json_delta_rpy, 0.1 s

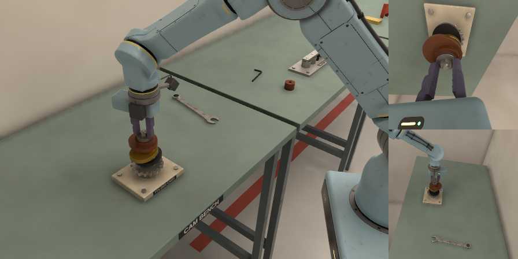R 616 -25 146, -1 -1 -100, -97 26 0, 26. Camera 394 638 639, 14 -80 -58, -99 -17 0

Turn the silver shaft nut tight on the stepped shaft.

{"arm": {"position": {"x": 0.6, "y": -2.8, "z": 0.2}, "rotation": {"roll": -0.1, "pitch": 0.0, "yaw": 12.0}}}
